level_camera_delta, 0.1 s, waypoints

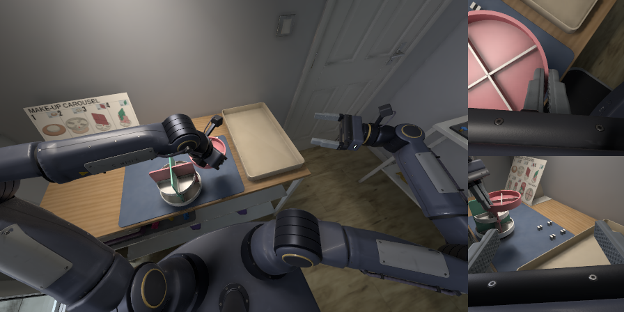R 277 365 385, -93 13 35, 34 -6 94, 110. L -52 453 314, 29 90 31, 73 0 -68, 4. Base. Camera 689, 0 81 59, 100 0 0

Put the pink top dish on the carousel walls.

R500500500500500500500 L462488493500482500496 B501499500
